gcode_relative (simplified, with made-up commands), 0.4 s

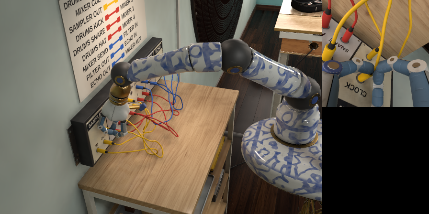R 639 264 153, 30 0 -96, -17 98 -6, 2, tips 0 -11 132, 11 4 132, 0 5 132. Base. Camera 90 1079 896, 33 -76 -56, -93 -37 -5

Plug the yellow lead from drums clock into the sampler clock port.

G91 G1 X-9.5 Y0.0 Z-0.2 A0.0 B0.0 C0.0 S22.7
M100 (thumb) 0.0 -21.6 5.2
M100 (index) 22.2 12.4 7.1
M100 (middle) -24.2 13.7 7.6
M100 (base) 0.7 0.1 -0.1
